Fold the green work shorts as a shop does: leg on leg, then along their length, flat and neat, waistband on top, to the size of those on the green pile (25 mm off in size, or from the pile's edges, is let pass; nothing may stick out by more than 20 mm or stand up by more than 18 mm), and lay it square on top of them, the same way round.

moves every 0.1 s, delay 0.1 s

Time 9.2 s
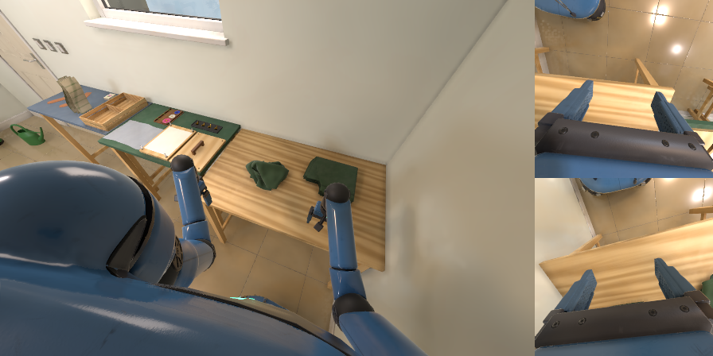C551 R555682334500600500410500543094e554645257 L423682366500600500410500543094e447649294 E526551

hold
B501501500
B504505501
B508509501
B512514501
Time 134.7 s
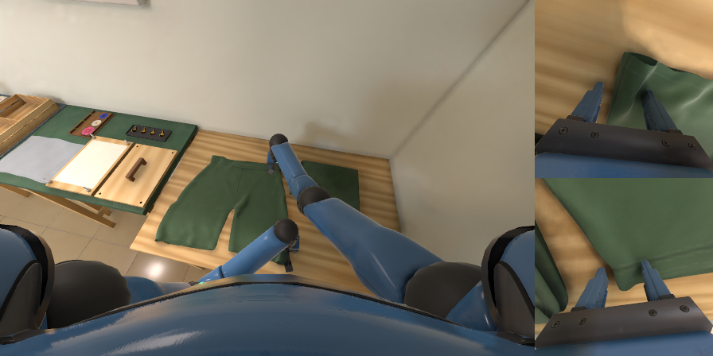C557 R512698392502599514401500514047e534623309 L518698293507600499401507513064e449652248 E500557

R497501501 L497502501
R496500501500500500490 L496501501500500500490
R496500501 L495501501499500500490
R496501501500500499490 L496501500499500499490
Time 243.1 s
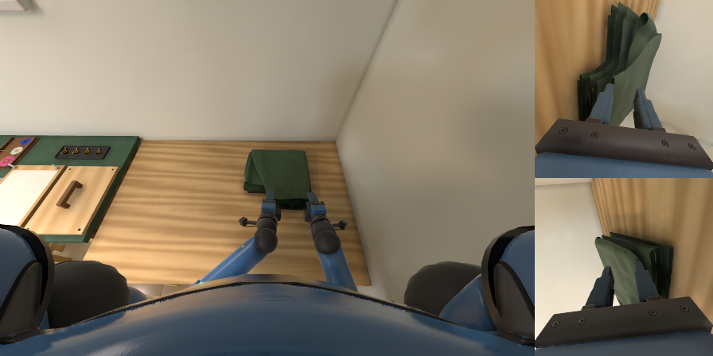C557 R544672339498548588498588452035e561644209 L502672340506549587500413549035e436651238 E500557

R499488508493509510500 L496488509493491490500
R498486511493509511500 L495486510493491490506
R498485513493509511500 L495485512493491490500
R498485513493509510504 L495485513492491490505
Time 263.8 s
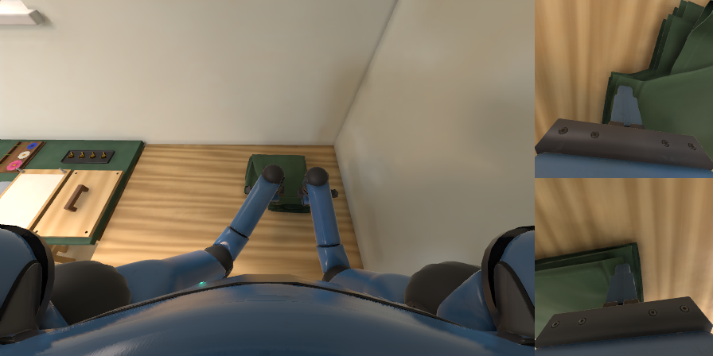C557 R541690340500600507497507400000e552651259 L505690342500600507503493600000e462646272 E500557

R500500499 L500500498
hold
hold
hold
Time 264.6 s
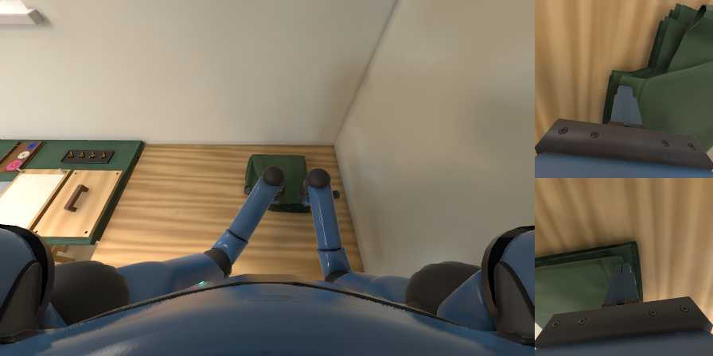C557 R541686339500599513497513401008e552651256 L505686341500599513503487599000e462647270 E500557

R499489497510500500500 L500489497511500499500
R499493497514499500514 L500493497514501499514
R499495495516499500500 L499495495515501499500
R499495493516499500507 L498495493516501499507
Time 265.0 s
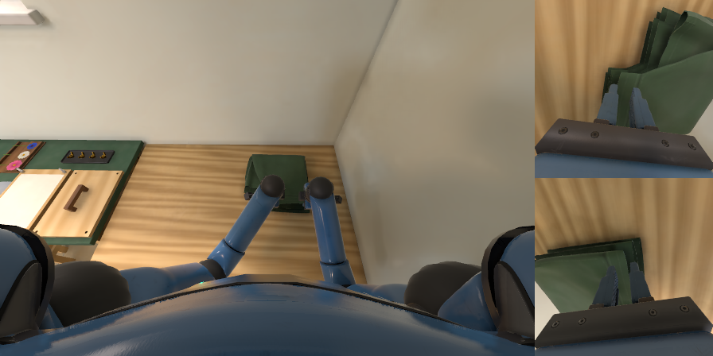C557 R541682338500595530498530405022e553652248 L505682340502595530504470595022e458649263 E500557

R498495492516499500500 L498496492516501499500
R498496492516499499507 L498496493516501500507
R498497493516499499500 L498496493516501500500
R498498493516499500505 L499497493516501499505
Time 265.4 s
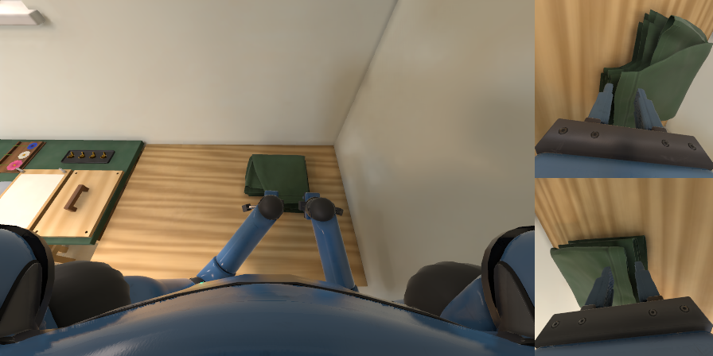C557 R540680335500585552500552415036e557651231 L504680337503585552505448585036e451652251 E500557

R498500493517499500500 L499501492516501499500
R498504492517499500504 L498504492517501499504
R498508491517498500500 L498508492517501498500
R498510491517499500505 L498511491517501498505
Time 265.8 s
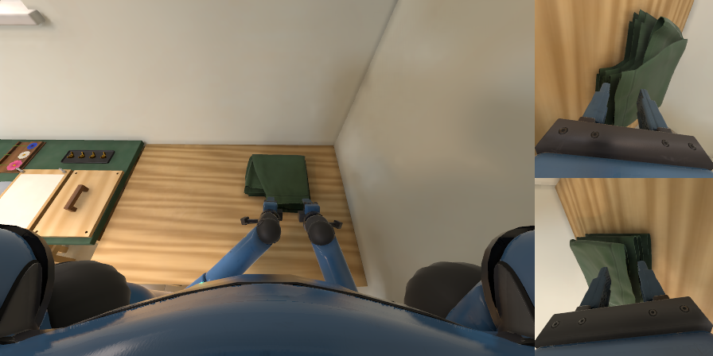C557 R539682331499567574501574433045e565645212 L503681333505567574504426567045e438651240 E500557

R498509493517499501500 L498509493517501499500
R497507495516498501500 L499507495515501499500
R498504497510499500500 L500504497509501499500
hold
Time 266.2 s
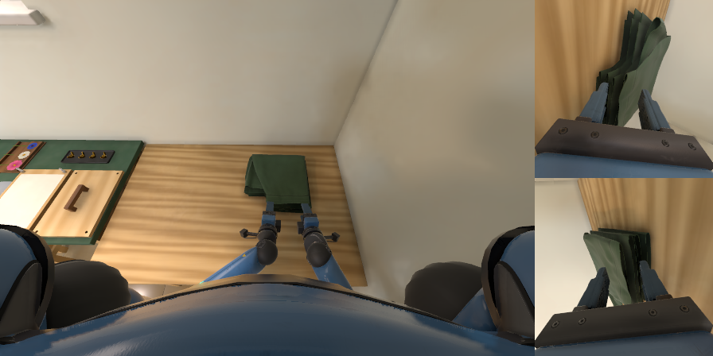C557 R538685329497551586502586449050e570641206 L502684331507551586504414551050e432650237 E500557

R500500500500500500500
hold
hold
R498501505497500500491 L500502504498500500491
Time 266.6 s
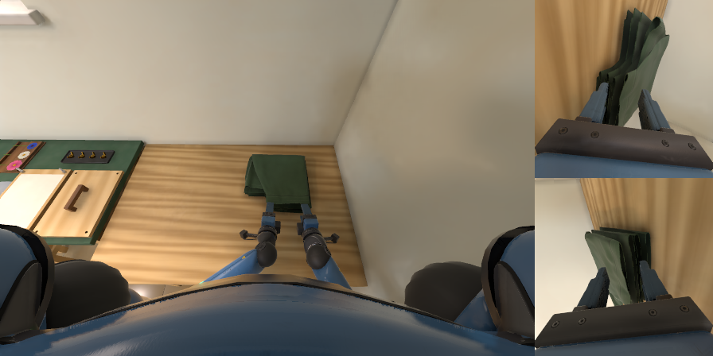C557 R538685329497550587502587450050e571641206 L502684330508550586504413550050e431650236 E500557

R495503510495500500481 L499504508495500501481
R493504514494500500500 L498504511494500501500
R493504515494500500472 L498504512494500500472
R494504515494500500500 L499504512494500500500
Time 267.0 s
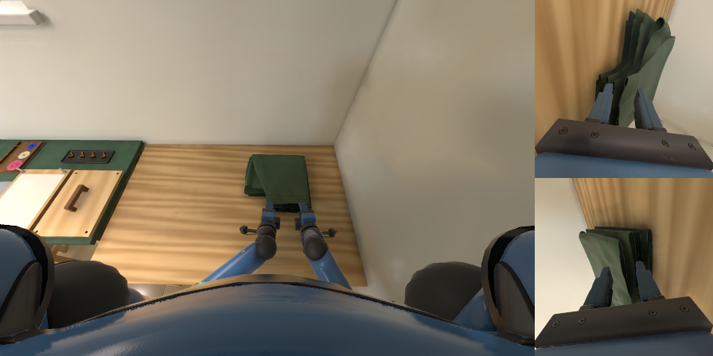C557 R536686333498556583502583444032e568643210 L502686334507556583505417556029e434651237 E500557

R496503513494500500500 L499504511494500501500
R498501510496500500500 L499503509496500501500
R499501508 L500501508
R500501508 L500500507
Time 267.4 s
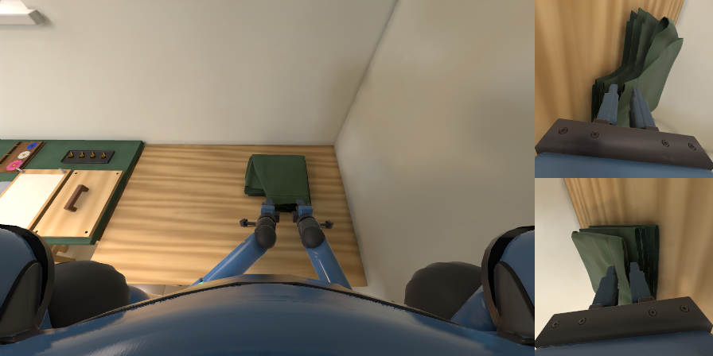C557 R534687339498561579502579439022e564647218 L501688339507562578505421561022e438651239 E500557

R500500507 L500499507
R500499506 L500500507
R500500505 L500500505
R501499504503500500500 L500499504503500500500
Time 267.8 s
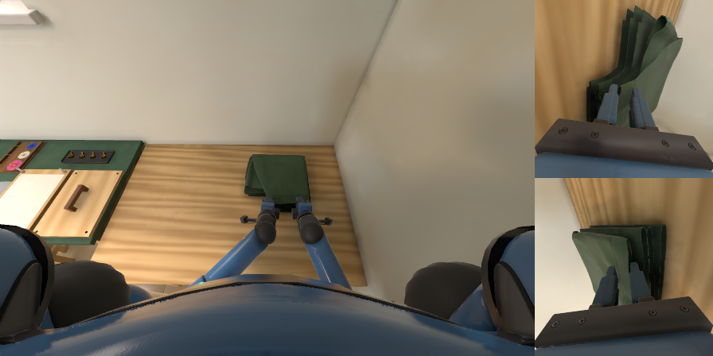C557 R534688342498561579502579439022e563648220 L502688342507561579505421561022e440652240 E500557

R500498504506500500500 L500498504506500499500
R500498503507500500500 L499498503507500499500
R500499503507500500500 L499498503507500499500
R500498503507500500500 L500498503507500500500
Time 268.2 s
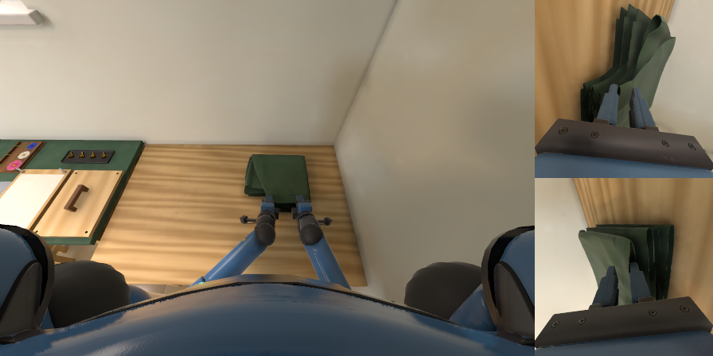C557 R534687344498554584502584447022e563647219 L501687344507554584504416553022e439651240 E500557

R500498502506500500500 L501498502506500500500
R500499501504500500500 L501498501504500499500
hold
L499500500
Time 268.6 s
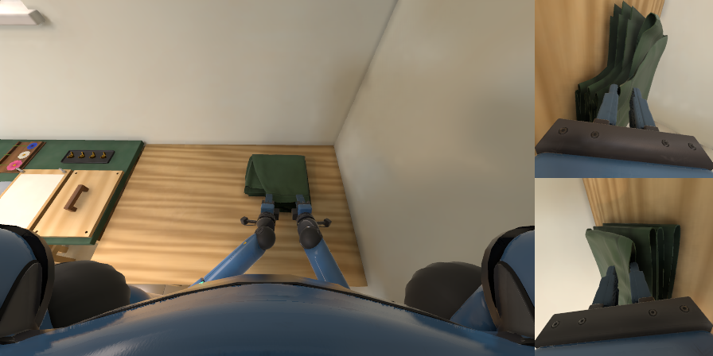C557 R534687344498548588502588452022e564647218 L502686344508548587504412548022e438651239 E500557

hold
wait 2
R500500500500500500478 L500500500500500500478
hold
hold
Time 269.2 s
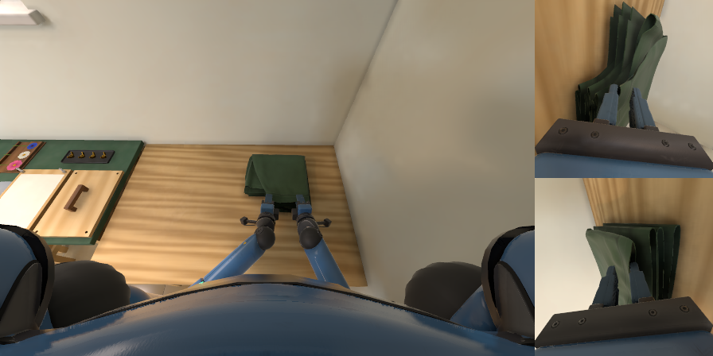C557 R534687344498548588502588452022e564647218 L501686344508548587504412548022e438651239 E500557

hold
hold
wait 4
R500500499 L500500499
R500501498 L500501498
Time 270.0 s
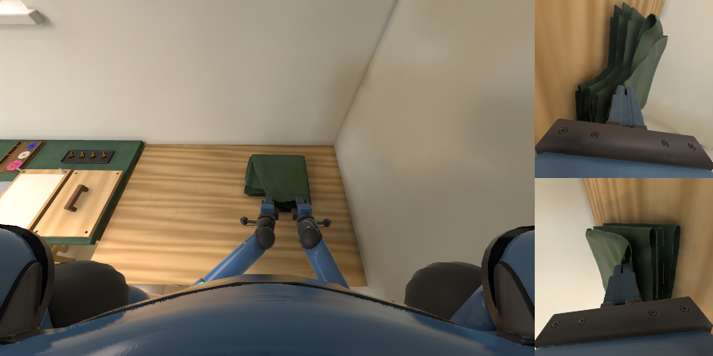C557 R534687344498548588502588452002e564647219 L501686344508548587504412548002e438651239 E500557

R500501497 L500501497
R500502496 L500502497
R500502495 L500502497
R500502495 L500502497
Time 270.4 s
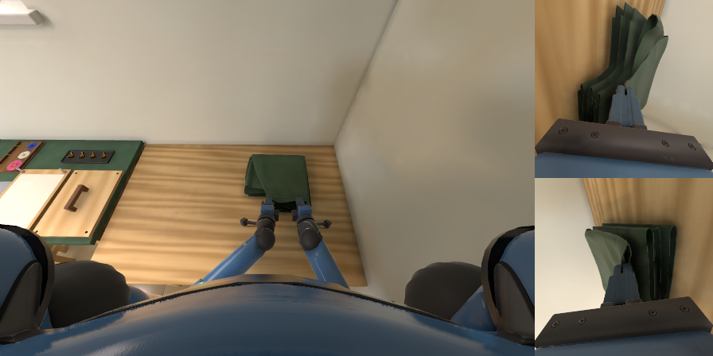C557 R534687343498548588502588452002e565647217 L501687343508548587504412548002e438651239 E500557

R500501496 L500501497
R499501496 L500501497
R499501496 L500501497
R500501497 L500501498
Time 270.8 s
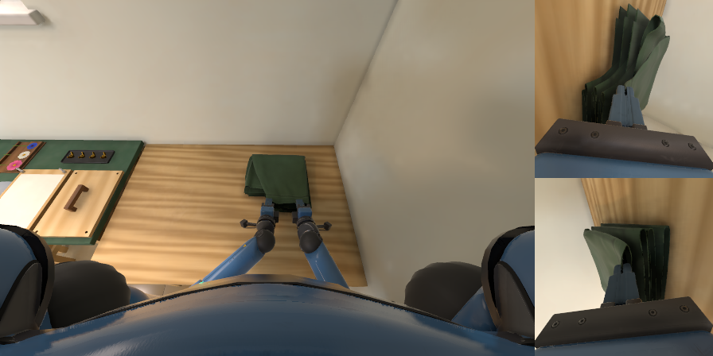C557 R534688341498548588502588452002e566646216 L501688342508548587504412548002e437651238 E500557

R501501497 L500501498
hold
R500500499
hold
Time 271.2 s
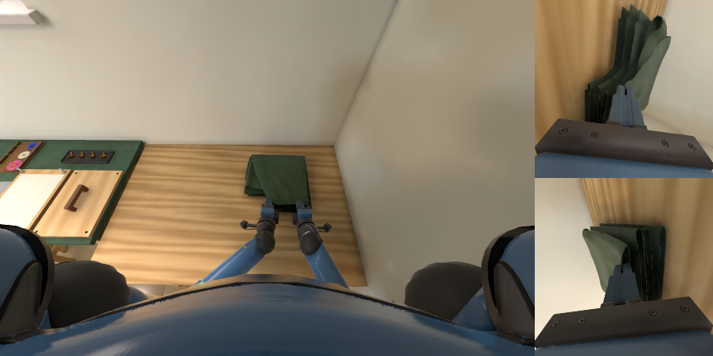C557 R534688340498548588502588452002e566646216 L501688341508548587504412548002e437651238 E500557

hold
L500500499
L500500498
L500500497
L500500497
L500500497
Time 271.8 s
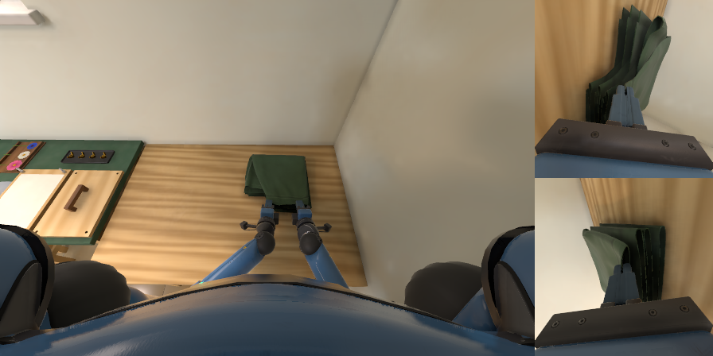C557 R534688340498548588502588452002e566646216 L501688340508548587504412548002e436651238 E500557

L500500497
L500500497
L500500498
hold
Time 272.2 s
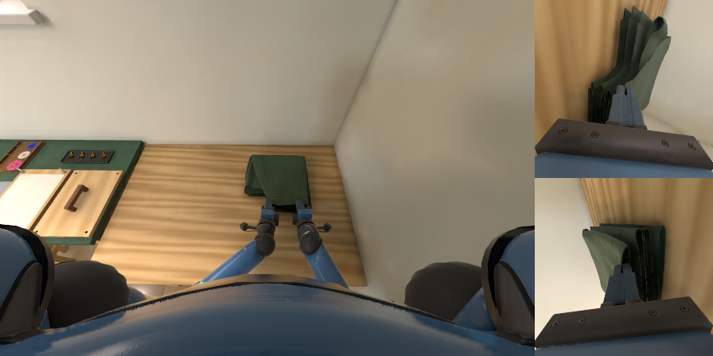C557 R534688340498548588502588452002e566646216 L501688339508548587504412548002e435651237 E500557

hold
R500498501 L500498500
R500497501500500500514 L500497501500500500514
R500497501
hold
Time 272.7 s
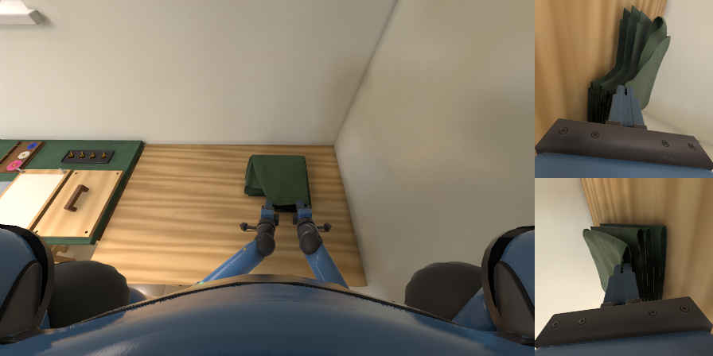C557 R534688340498548588502588452002e566646216 L501688339508548587504412548002e436651237 E500557

L500499500
hold
hold
hold
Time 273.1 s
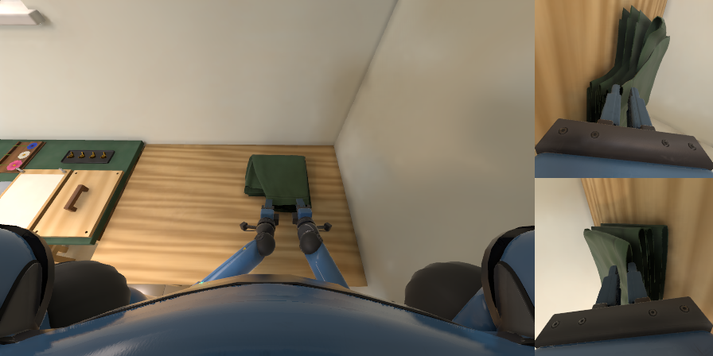C557 R534688340498548588502588452016e566646216 L501688340508548587504412548016e436651238 E500557

R500499498 L500499498
R500498496500500500503 L500498496500500500503
R500497494 L500497495
R500497493500500500504 L499496494
R500497493 L499496493
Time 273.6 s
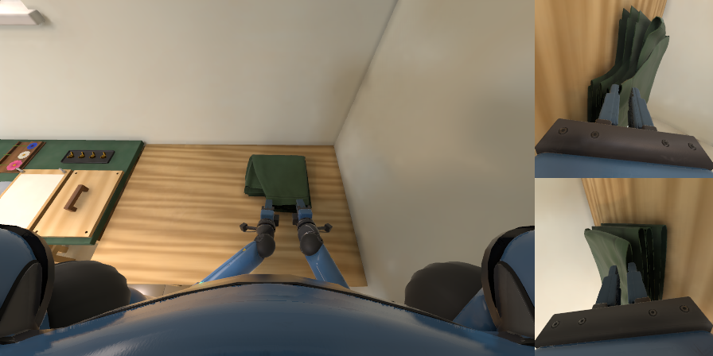C557 R534687339498548588502588452016e567645215 L501687338508548587504412548019e435651237 E500557

R500497493500500500510 L500496492500500500511
R501497492 L500497491
R502497490500500500510 L499498490500500500510
R503498488 L500497489
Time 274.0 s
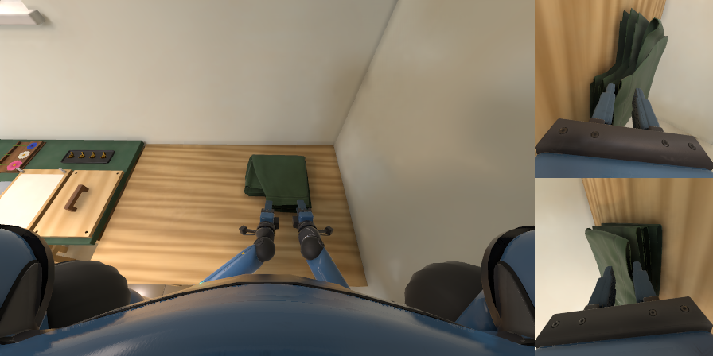C557 R535685335498548587502588452037e569644211 L501685334508548587504413548037e432650236 E500557

R503498488500500500510 L501497489500500500510
R503498490 L501498490
R503499492 L501499492
R502499495 L500499495
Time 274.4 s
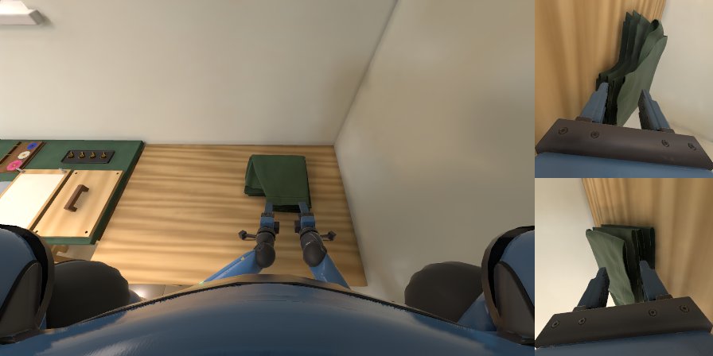C557 R536685331498548587502588452050e572642209 L501684330508548587504412548050e430650236 E500557

hold
R500500500
hold
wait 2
R501494503496500500494 L498494502495499501495
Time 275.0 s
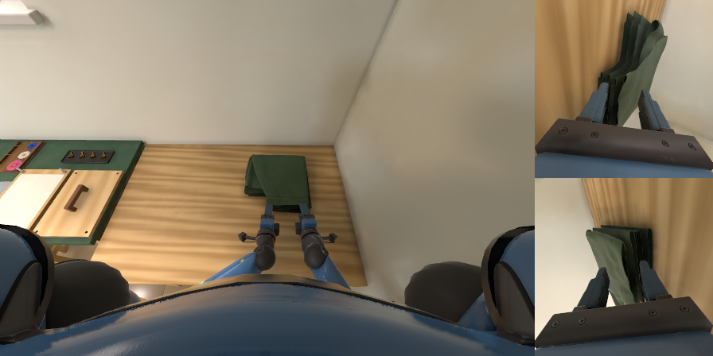C557 R536684329498548587502588452050e572641207 L501684329508548587504413548050e429650236 E500557

R502487507492501500489 L496487505490499501489
R503482510490501500500 L494482507489499501500
R503481511490501500492 L492481508489499501484
R502484513490501500500 L492484510489499501500
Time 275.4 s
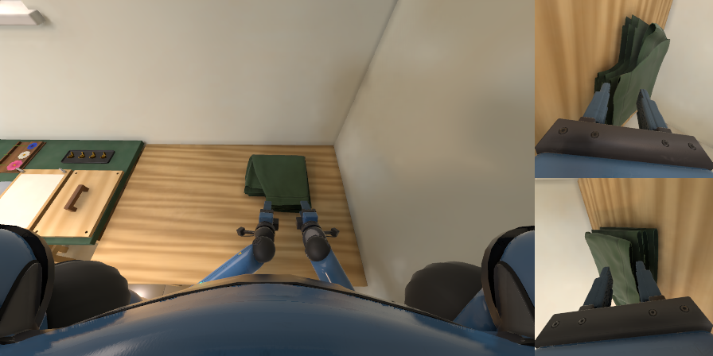C557 R538679333499558581501581442034e566644211 L499678331506560580504420560034e433650236 E500557

R501489515490501500496 L491490511488499501495
R502495518490501500500 L491495513487500501500
R502500521490501500497 L490500515487500501495
R501501525490501500500 L488502518487500501500
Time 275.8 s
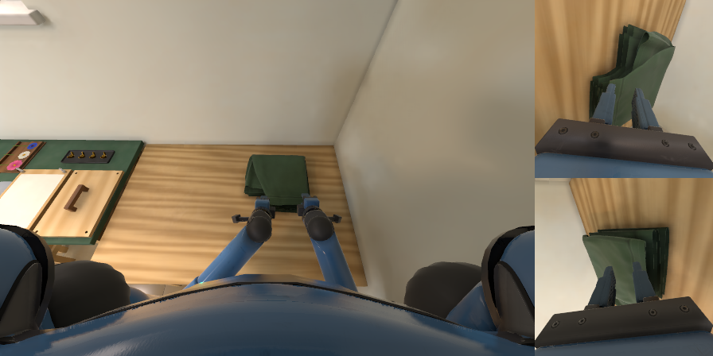C557 R538675339499568573500573432030e561648220 L496674335505572569505431572029e439651239 E500557

R501501529490500500496 L486503521486500501495
R502501533489500500500 L485503523486500501500
R502501536489501500496 L485502525486500501496
R502501538490501500500 L485502526486499501500
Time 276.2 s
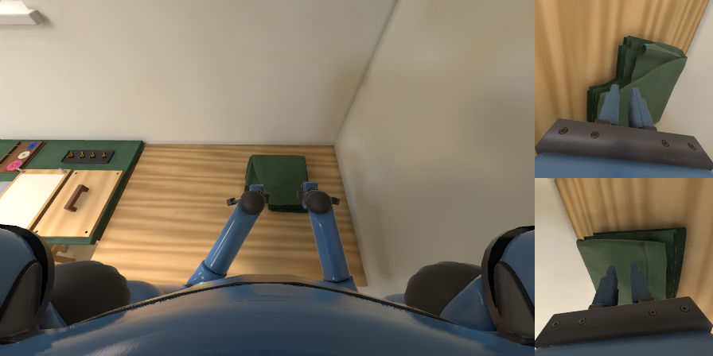C557 R539675353500580560500560420019e553652246 L489676346504586550506449586015e450652253 E500557

R502501539490501500496 L485502526486499501495
R502501540490500500500 L485502525486500501500
R502501541490500500497 L486501524486500502500
R502501540490501500500 L487501521486500502500
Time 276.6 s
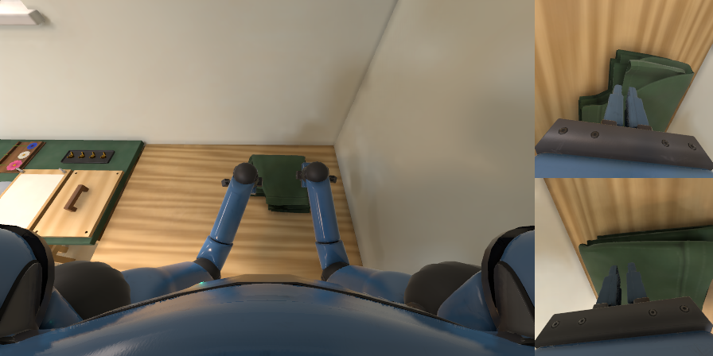C557 R540676371500589547499547411012e550648271 L482677357503595530506469595010e455648271 E500557

R502500538490501500497 L489501518486500501490
R502499536490501500500 L491501514486500501500
R502499534490500500500 L492500510488500501500
R502499529491500500500 L495499505493500500500
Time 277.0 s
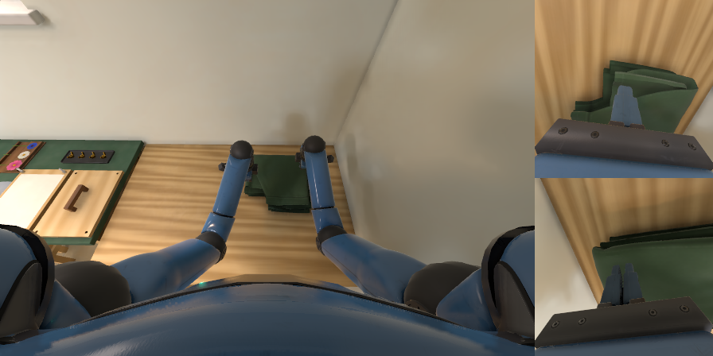C557 R540677387501595532498532405008e548638294 L478678364501600509507490599000e457642286 E500557

R501499526491501500492 L499499502
R501500521490501500500
R501499516491500501500
R500499508495500501500
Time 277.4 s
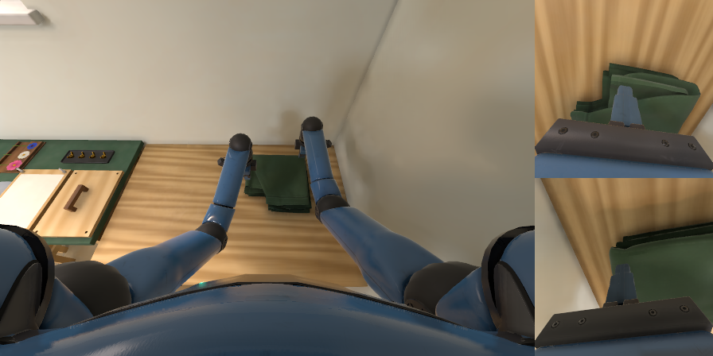C557 R541677398501599517497517401000e548624311 L477678365501600505507494600000e457641288 E500557

hold
hold
hold
hold
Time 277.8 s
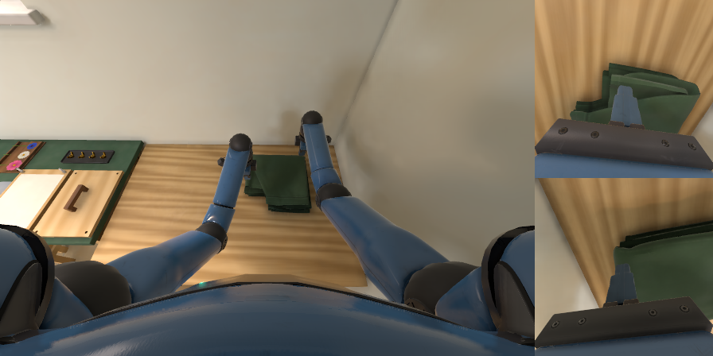C557 R541677400500599514497514401000e548623312 L477678365501600506507494600000e457641288 E500557

R500506500 L499509498499500501500
R501512500499500500500 L497518497
R501517500 L497524497499500500500
R501518501 L497525497
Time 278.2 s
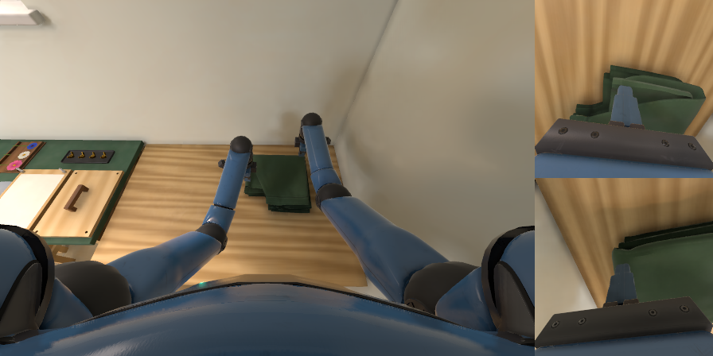C557 R541680400500599514497514401000e548623312 L477683365500600505507495600000e456642286 E500557

R501520500 L497522497
R501518500 L498515497500500500500
R500514500499500500500 L499508498
R500509500
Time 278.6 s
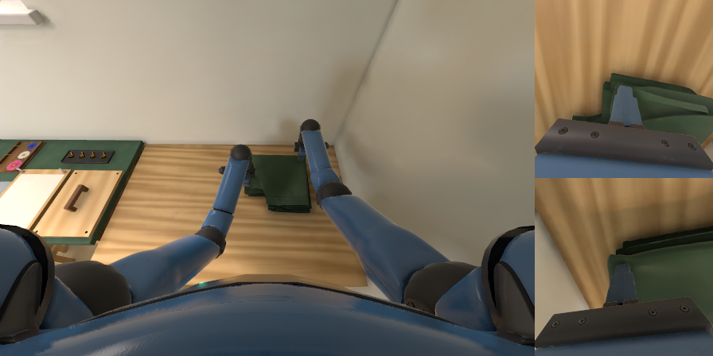C557 R542688400500599513497513401000e548622313 L476691364500600504507496600000e456643284 E500557

R500505500
hold
hold
L500501500
L500494500
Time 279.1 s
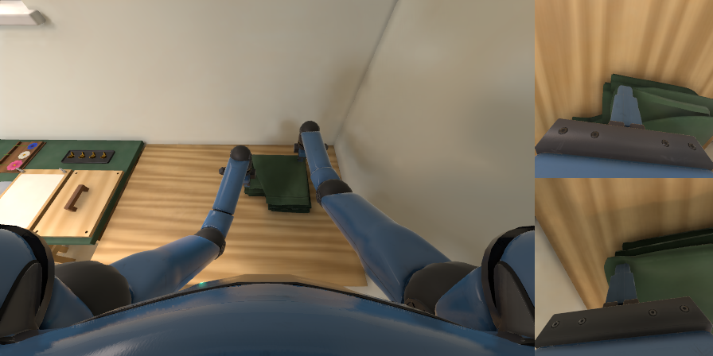C557 R542690401500599513497513401000e548621314 L476691364501600505507495600000e456643285 E500557

L500486501
L500482504
R500503499 L501482506
R500500499 L501489511
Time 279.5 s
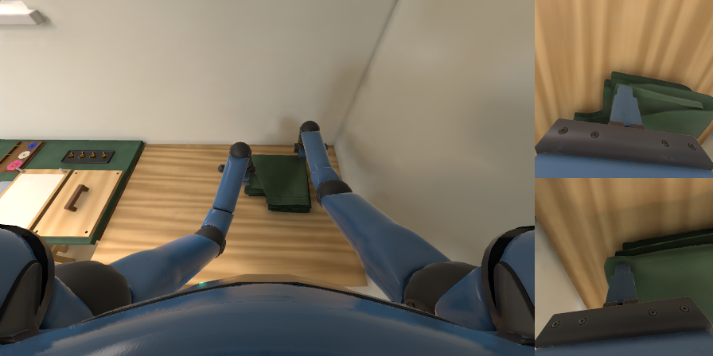C557 R542690401500599513497513401000e548621314 L476686364501600504507496600000e456642286 E500557

R500495499500500500500 L501497516
R499489499 L501501518
R499483499 L500502516
R499479499501500500500 L500507510500500500500
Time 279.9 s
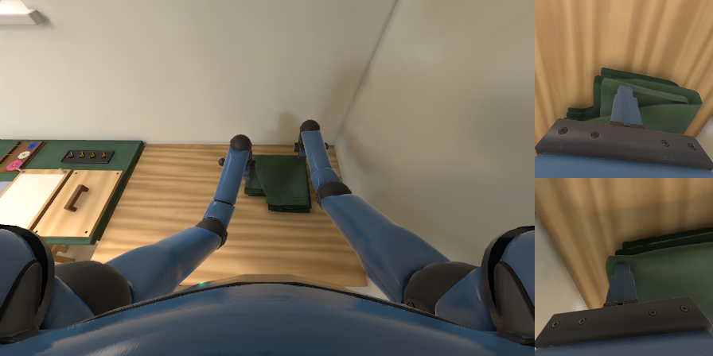C557 R541687400500599513497513401000e548622313 L476684370500600504507496600000e457639291 E500557

R499479499 L500514504
R499482499 L500516502
R500486499 L500515501
R500493500 L500509500
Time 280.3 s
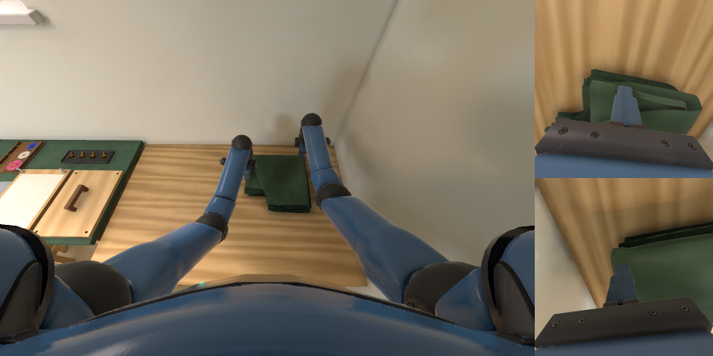C557 R541679400500599514497514401000e548623312 L476689373500600503507497600000e457637294 E500557

R500498500 L500503500
hold
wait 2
L500501500
L500494501
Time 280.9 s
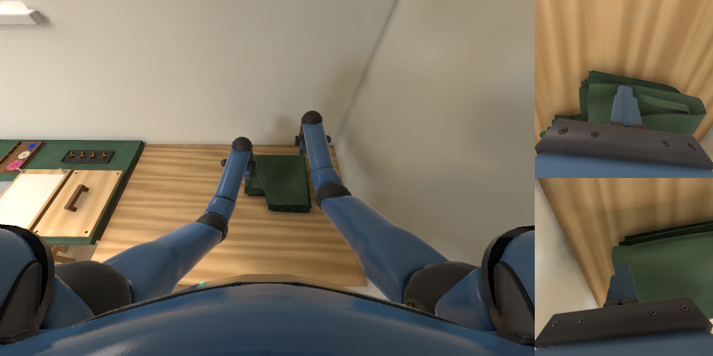C557 R541677400500599514497514401000e548623312 L476691374501600504507496600000e457637294 E500557

L500487502500501500500
L500483503
L500482505500501500500
L501489511500501500500
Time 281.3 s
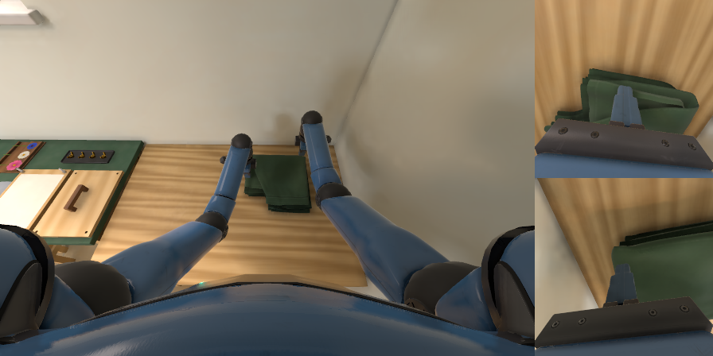C557 R541677400500599514497514401000e548623312 L476685374501600504508496600000e457636295 E500557

L502496516500501500500
L503501518500501500500
L502502518500501500500
L501508513
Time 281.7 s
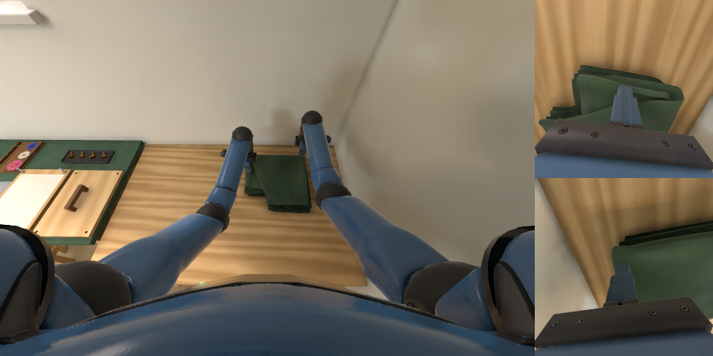C557 R541677400500599514497514401000e548623312 L477684382501600503510497599000e459631303 E500557

L500514506
L500516502
L500514501
L500509500
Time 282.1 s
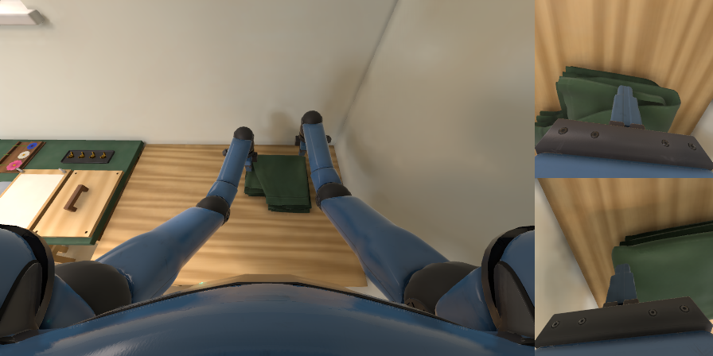C557 R541677400500599514497514401000e548623312 L477690384501600503510497599000e459629305 E500557

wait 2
L500502500
hold
L500501500
L500496500501500500500
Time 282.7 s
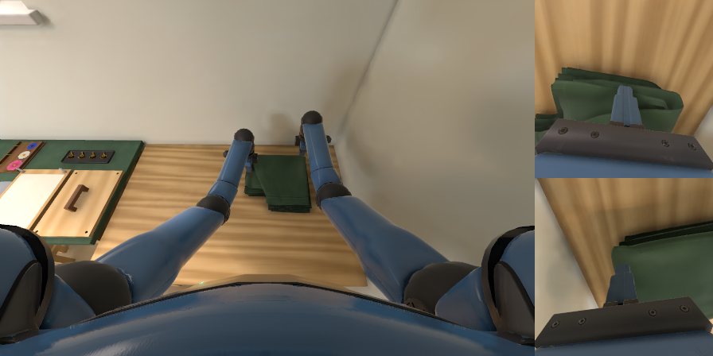C557 R541677400500599514497514401000e548623312 L477691385501600503510496599000e459629305 E500557

L500490501
L501482503501499500500
L502476504502499500500
L502477504502499500500
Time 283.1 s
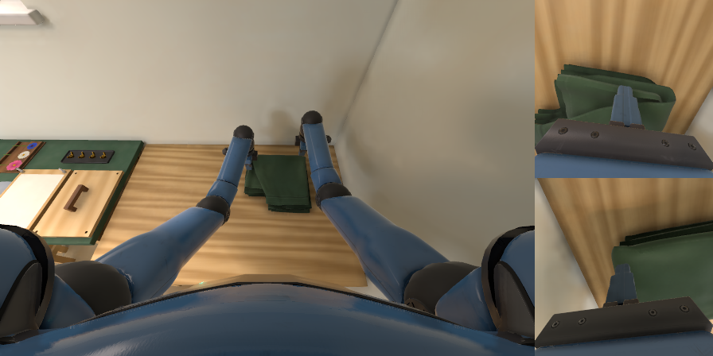C557 R541677400500599514497514401000e548623312 L478684386501600506509494599000e459629304 E500557

L502482505502499500500
L504488510503499500500
L505493515503499500500
L506496519504499500500
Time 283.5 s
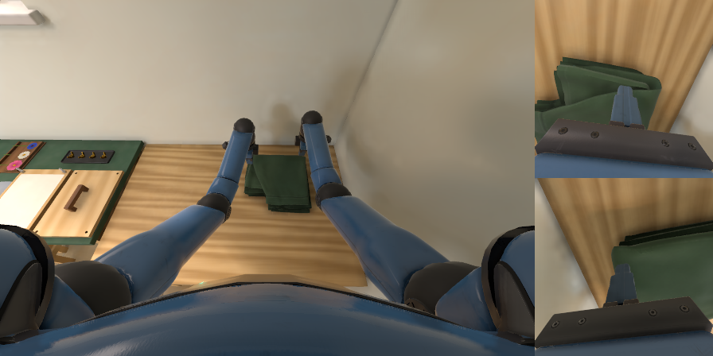C557 R541677400500599514497514401000e548623312 L479678389501600509508491599000e460628306 E500557

L507496522505498500500
L507497520505498499500
L505497516504499499500
L503499509503500500500
